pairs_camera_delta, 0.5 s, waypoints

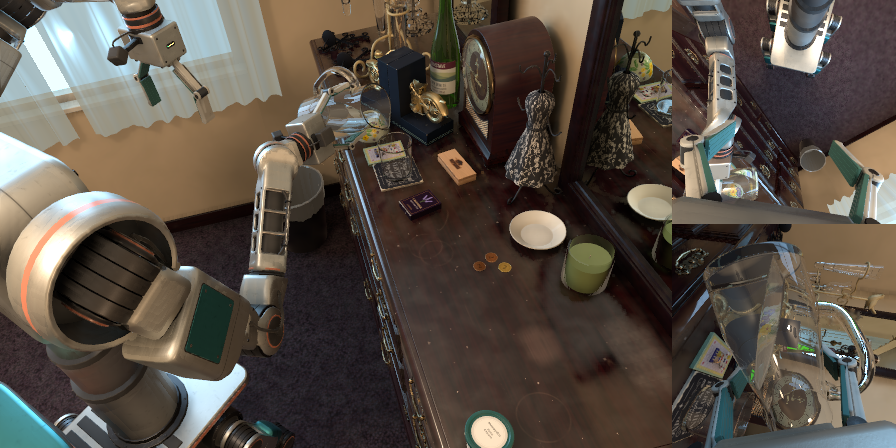R 36 -265 1252, 61 -54 58, -35 -84 -41, 106. L -304 -221 1051, 14 70 70, -81 -32 49, 144. Camera 1705, -15 -70 -70

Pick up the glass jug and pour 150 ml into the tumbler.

R: position x=+1 y=-5 z=-9 rotation rx=+6.4 ry=-6.4 rz=+5.5 grip=-9 | L: position x=-1 y=+0 z=-1 rotation rx=+0.0 ry=+0.0 rz=+0.0
